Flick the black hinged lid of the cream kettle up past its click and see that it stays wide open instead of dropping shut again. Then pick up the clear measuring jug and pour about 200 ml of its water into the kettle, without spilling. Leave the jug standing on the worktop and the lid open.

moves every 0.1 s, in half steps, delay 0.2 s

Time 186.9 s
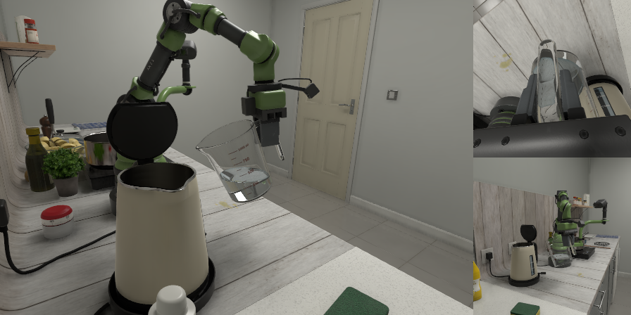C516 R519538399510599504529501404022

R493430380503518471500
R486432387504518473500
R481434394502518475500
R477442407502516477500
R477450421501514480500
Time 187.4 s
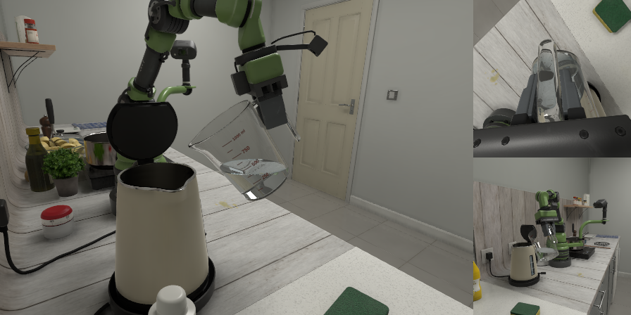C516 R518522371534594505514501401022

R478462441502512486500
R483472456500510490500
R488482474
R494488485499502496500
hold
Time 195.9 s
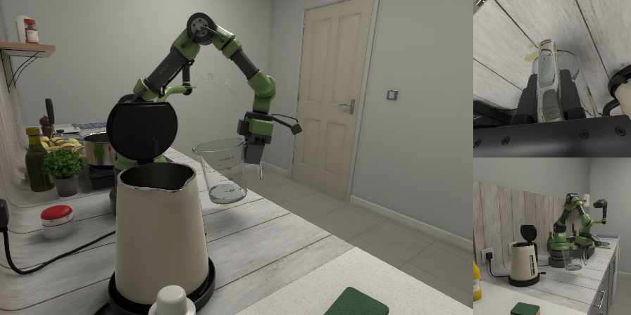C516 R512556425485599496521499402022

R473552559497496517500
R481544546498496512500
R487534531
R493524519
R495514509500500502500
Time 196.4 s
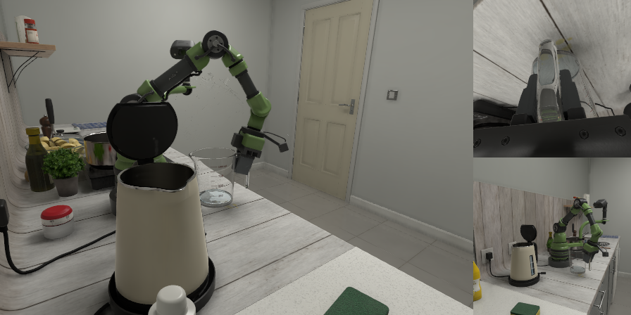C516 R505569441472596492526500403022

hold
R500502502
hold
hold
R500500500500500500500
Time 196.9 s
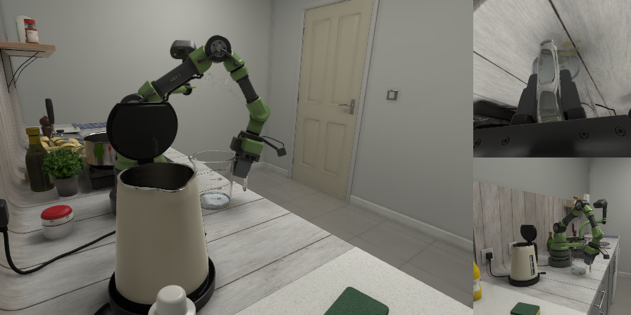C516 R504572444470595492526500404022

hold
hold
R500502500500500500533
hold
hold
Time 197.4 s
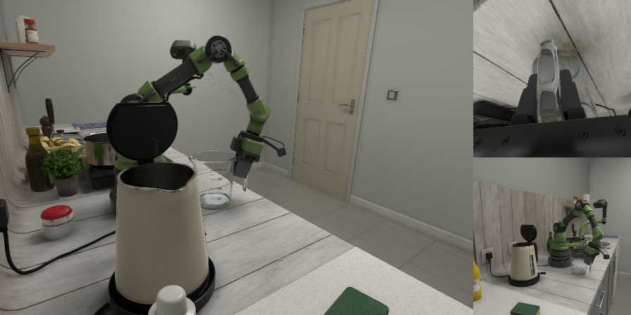C516 R504573444470595492526500404024

hold
R500496500
R504484501
R511464502
R519438505
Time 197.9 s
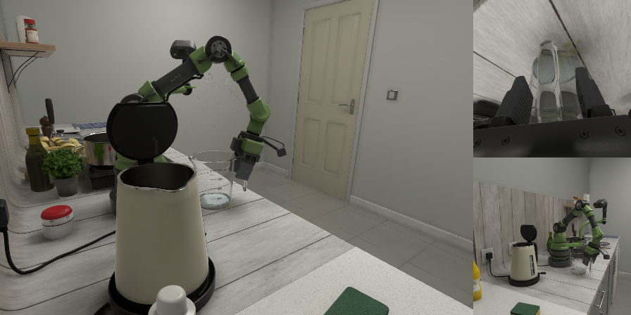C516 R504572444470595492526500404055

R525414506500500500515
R523400506
R519396505
R513414504
R509436503
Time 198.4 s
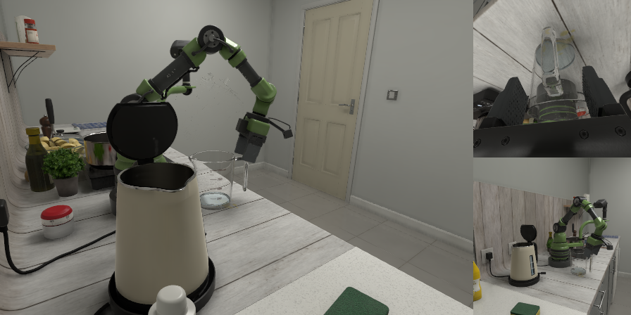C516 R508557445470595492527500404070

R504464501
hold
hold
hold
hold
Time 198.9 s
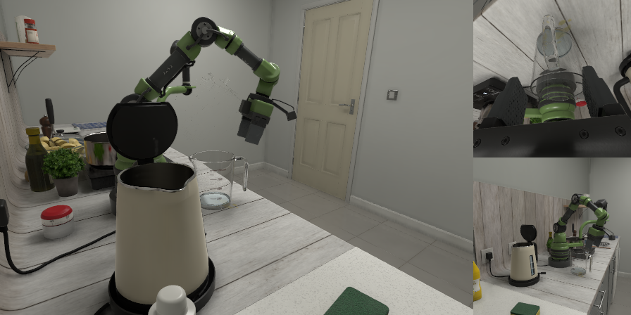C516 R509546445470595492527500404070

hold
hold
hold
hold
hold
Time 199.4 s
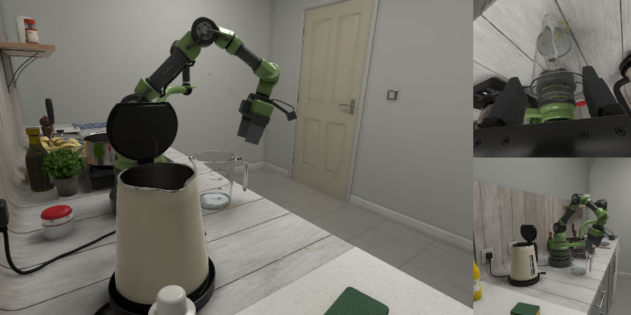C516 R509546445470595492527500404070

hold
hold
hold
hold
hold
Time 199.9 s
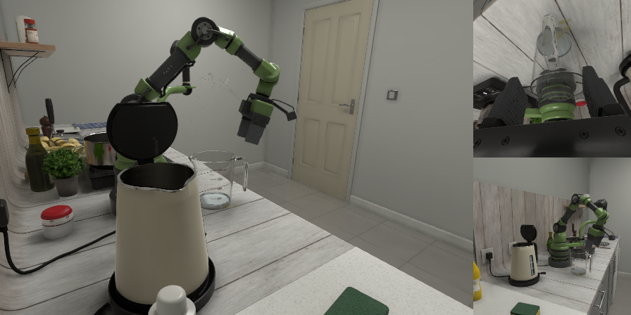C516 R509546445470595492527500404070

hold
hold
hold
hold
hold
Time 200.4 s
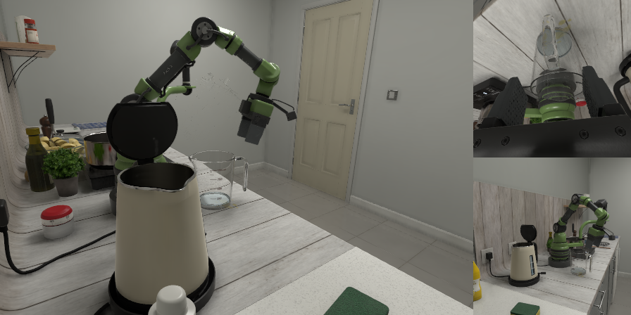C516 R509546445470595492527500404070

done
